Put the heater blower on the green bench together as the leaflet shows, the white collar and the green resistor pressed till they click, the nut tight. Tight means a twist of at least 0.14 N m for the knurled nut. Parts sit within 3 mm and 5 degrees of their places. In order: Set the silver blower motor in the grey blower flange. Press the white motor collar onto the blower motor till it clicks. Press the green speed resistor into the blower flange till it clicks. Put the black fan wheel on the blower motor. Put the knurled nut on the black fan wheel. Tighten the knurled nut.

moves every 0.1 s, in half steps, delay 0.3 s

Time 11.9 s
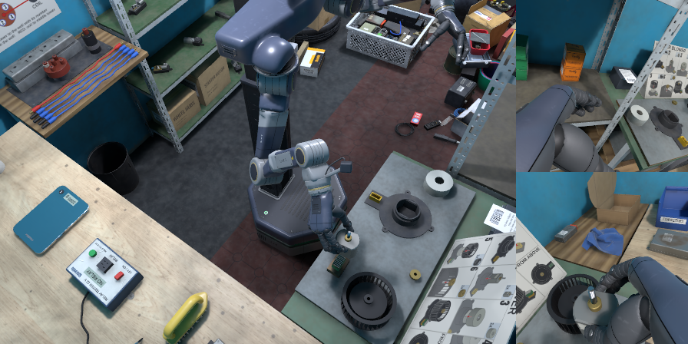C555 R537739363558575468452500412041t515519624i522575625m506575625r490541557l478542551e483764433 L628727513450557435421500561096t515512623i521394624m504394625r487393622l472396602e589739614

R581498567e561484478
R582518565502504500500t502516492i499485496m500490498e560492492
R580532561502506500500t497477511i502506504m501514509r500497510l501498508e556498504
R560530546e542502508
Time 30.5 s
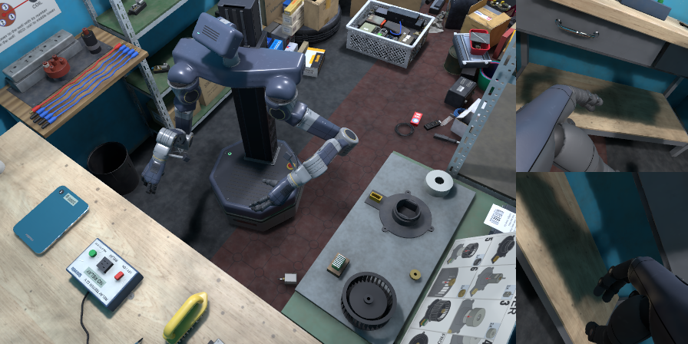C555 R356850481462593504472493404034t515522624i524571625m506571626r490540566l479539559e375862554 L471818446424557532539500592096t515512623i523394624m506394625r490460567l478461560e557830510

R500518502e494520496 L500516502e502518498
R500510502e500510500 L500510502e500510500
hold
hold
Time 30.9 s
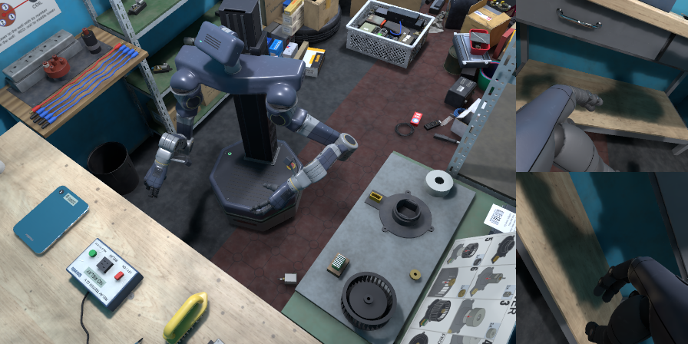C555 R356857481462593504472493404034t515522624i524571625m506571626r490540566l479539559e373870553 L471825446424557532539500592096t515512623i523394624m506394625r490460567l478461560e558838509

hold
hold
R500504500 L500502502
R500510500e500510500 L500510502e500512500
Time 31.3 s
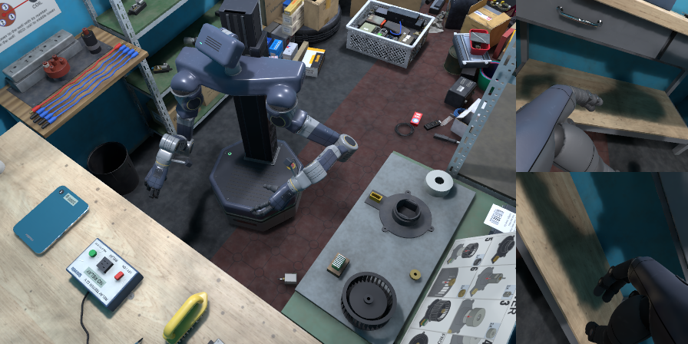C555 R356859481462593504472493404034t515522624i524571625m506571626r490540566l479539559e373871553 L471826446424557532539500592096t515512623i523394624m506394625r490460567l478461560e558839509

R500520502e498522498 L500520502e500522498
R500530502e498532498 L500528502e500532498
R500538502e500538500 L500536502e500538498
R500546502e506544504 L498546502e498546502
R500552502e510546508 L500552500e496550504
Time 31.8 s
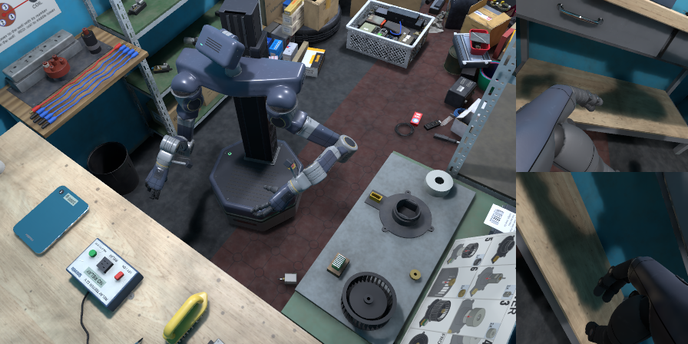C555 R356861481462593504472493404034t515522624i524571625m506571626r490540566l479539559e373874553 L471829446424557532539500592096t515512623i523394624m506394625r490460567l478461560e558841509

R500550500e508544506 L500550502e498546502
R500544500e502542502 L500542502e500542500
R498540502e500540500 L500540502e500540500
R498536502e498540498 L500538502e500540498
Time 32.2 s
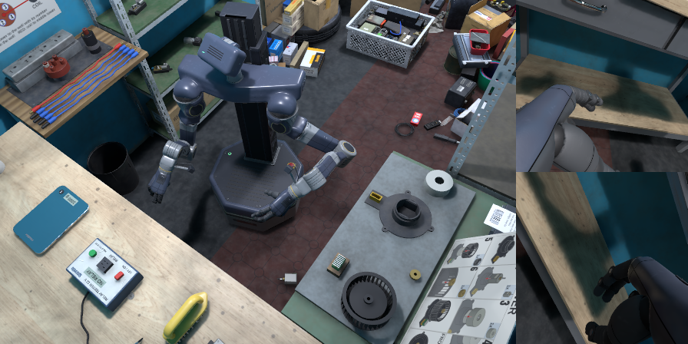C555 R356871481462593504472493404034t515522624i524571625m506571626r490540566l479539559e375883554 L471839446424557532539500592096t515512623i523394624m506394625r490460567l478461560e557851510

R500538502e500540498 L500538502e500540498
R500542502e502542502 L498540502e500542498
R500540502e498540500 L498538502e500540498
R500540500e498540498 L500538502e500540498
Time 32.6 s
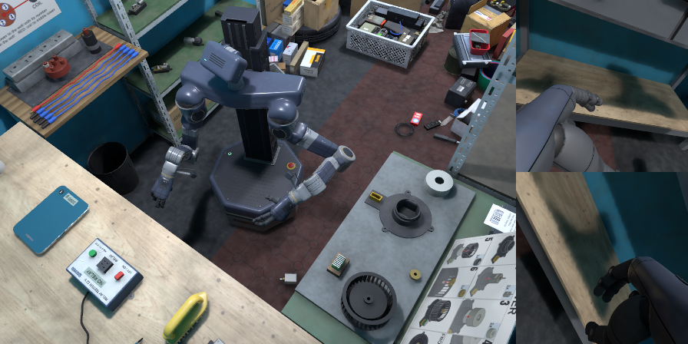C555 R356881481462593504472493404034t515522624i524571625m506571626r490540566l479539559e375892554 L471849446424557532539500592096t515512623i523394624m506394625r490460567l478461560e557860510

R500540500e500542500 L500540500e500542500
R500542502e502542502 L500542500e500542500
R500540502e500540500 L500540502e500540500
R500538502e498540498 L500538502e500540500
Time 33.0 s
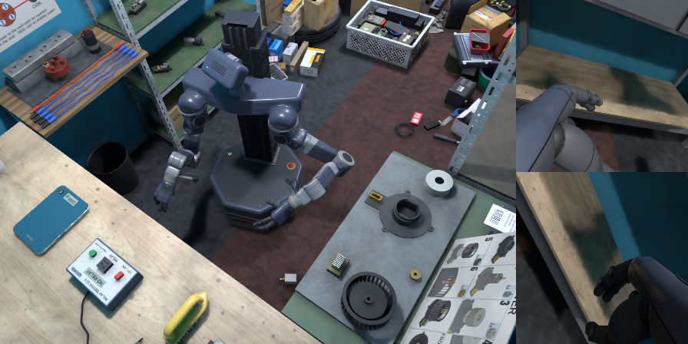C555 R356890481462593504472493404034t515522624i524571625m506571626r490540566l479539559e375901554 L471857446424557532539500592096t515512623i523394624m506394625r490460567l478461560e557869510

R500540500e500540500 L500540502e500540500
R500538500e498540498 L500538502e500538498
R500538502e498540498 L500536500e500540498
R500540502e500540500 L500538500e500540498
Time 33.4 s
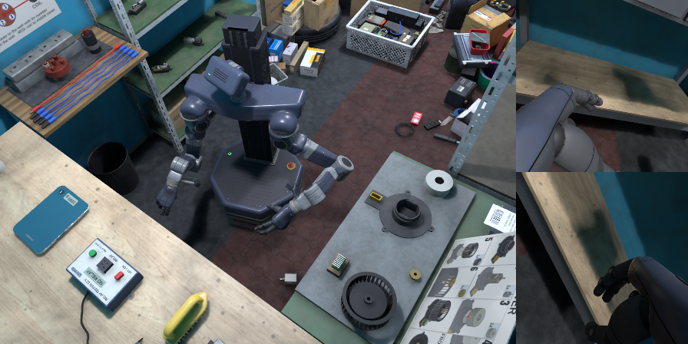C555 R356899481462593504472493404034t515522624i524571625m506571626r490540566l479539559e375910554 L471867446424557532539500592096t515512623i523394624m506394625r490460567l478461560e557878510

R500538502e498540500 L500538502e500540498
R498530500e490536492 L500530502e502534496
R498520500e486528489 L500520502e504524494
R500510500e492514494
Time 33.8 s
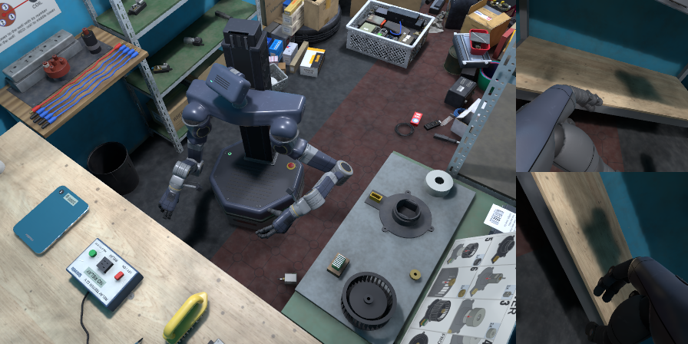C555 R356908481462593504472493404034t515522624i524571625m506571626r490540566l479539559e375919554 L471875446424557532539500592096t515512623i523394624m506394625r490460567l478461560e557887510

hold
hold
R500502502 L498502500
hold
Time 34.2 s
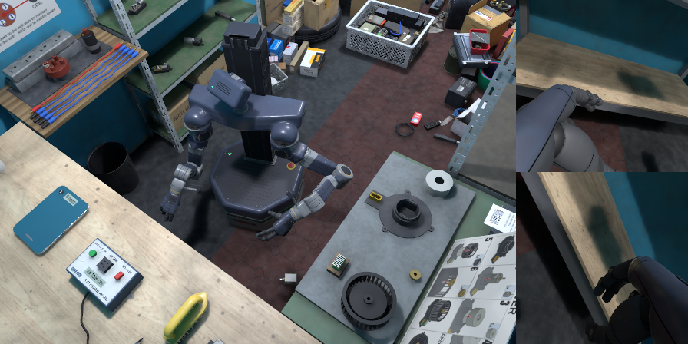C555 R356912481462593504472493404034t515522624i524571625m506571626r490540566l479539559e373925552 L471880446424557532539500592096t515512623i523394624m506394625r490460567l478461560e558893509

Lt500498500i500503501m500502500
L500508500498500496500t500495502i500505502r500500499
L500520496498498490500t500497501i500503501m500503500
L498540492497496482500
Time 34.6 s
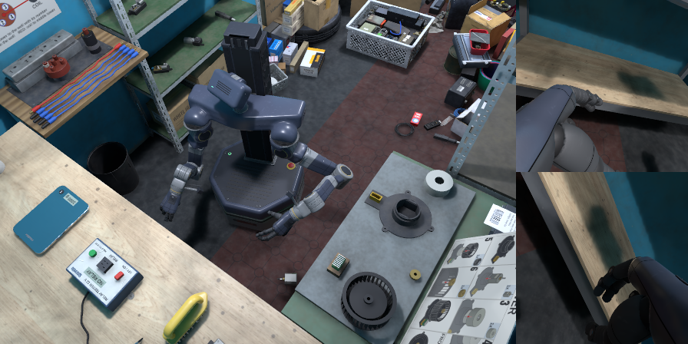C555 R356912481462593504472493404034t515522624i524571625m506571626r490540566l479539559e373925553 L471880446424557532539500592096t515512623i523394624m506394625r490460567l478461560e558892509

L496558488493496472500m500502500
L494570488491496466500e506484490
L494578488491494464500e506482488
L494580488491494464500e503486484
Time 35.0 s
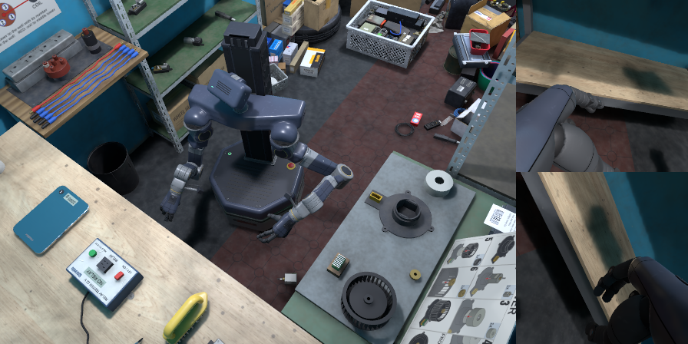C555 R356912481462593504472493404034t515522624i524571625m506571626r490540566l479539559e373925553 L471885444428563530537498593096t515509624i523400626m506397625r490460566l478461560e558892509

L494580490491494464500e499488480
L492580490489494462500e495490474
L494582490489494462500e489494470
L494582490491494464500e483498465
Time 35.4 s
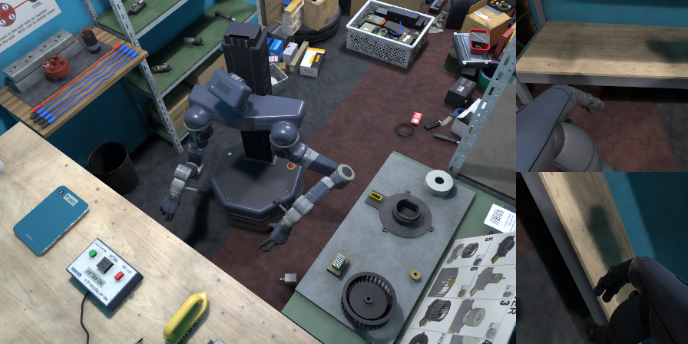C555 R356912481462593504472493404034t515522624i524571625m506571626r490540566l479539559e373925553 L471903441447581523533495594095t515509624i523400626m506398625r490460566l478461560e559889506

L494582490491494464500
L494582490489494462500
L494584490489494462500
L494584490491494462500e458516454
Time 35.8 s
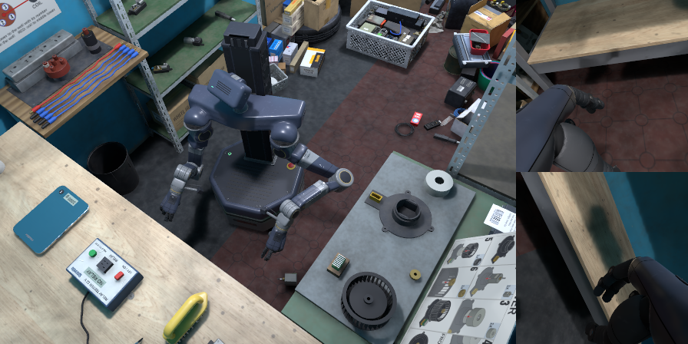C555 R356912481462593504472493404034t515522624i524571625m506571626r490540566l479539559e373925553 L470922438471594515527493596095t515509624i523400626m506398625r490460566l478461560e557887500

L494584490491494462500e452516452
L496584490489494462500e446520456
L496584490489494464500e442524460
L496584488491496464500e435526463
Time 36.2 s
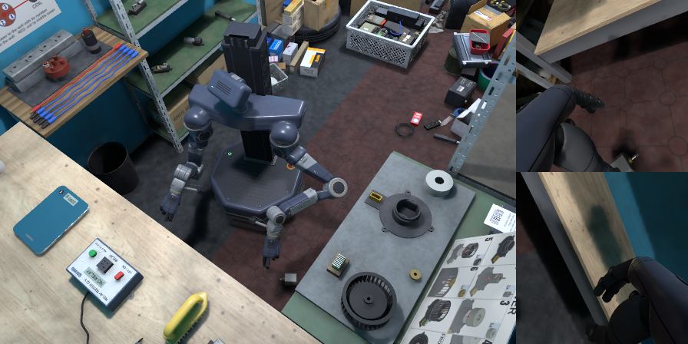C555 R356912481462593504472493404034t515522624i524571625m506571626r490540566l479539559e373925553 L470941436498600508521492597095t515509624i523400626m506398625r490460566l478461560e549891490

L496586488491496464500e427528467
L498586490489494462500e421528471
L502584490489494462500e417530477
L504582488491494466500e417530485
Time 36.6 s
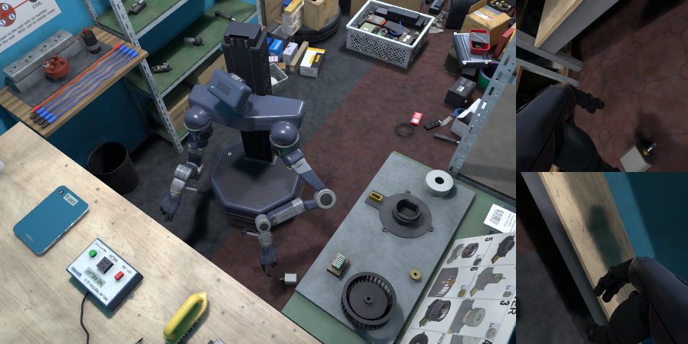C555 R356913481462593504472493404034t515522624i524571625m506571626r490540566l479539559e373925553 L470960433526597502515494599095t515509624i523400626m506398625r490460566l478461560e536896481

L507578486493494468500e416528493
L508562488493496474500e430522499
L508540494495498482500
L506520496496500490500
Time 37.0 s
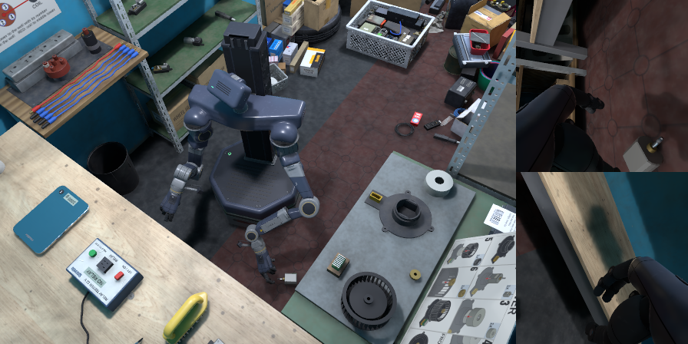C555 R356913481462593504472493404034t515522624i524571625m506571626r490540566l479539559e373925553 L472978430552586498509497600095t515509624i523400626m506398625r490460566l478461560e518902477

hold
hold
hold
hold
